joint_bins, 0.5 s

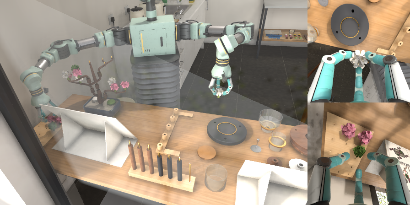R joints 95 67 -106 59 -112 97 81, 480 -615 855, 0 0 -100, 49 87 0, 50, tips 0 -33 147, 28 16 147, -29 17 147. L joints 101 52 -94 95 -121 115 -61, 512 315 958, 0 -1 -100, 40 -91 1, 34, tips 0 25 146, 23 -12 146, -21 -12 146. Torso joints 302. Base. Camera 1466 24 1577, -82 -4 -57, 1 100 -8

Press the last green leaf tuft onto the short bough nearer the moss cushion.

125 127 129 127 129 125 130 91 128 128 128 128 128 128 128 128 128 128 128 128 128 128 128 128 34 128 128 128 127 129 127 129 127 127 128 128 128 128
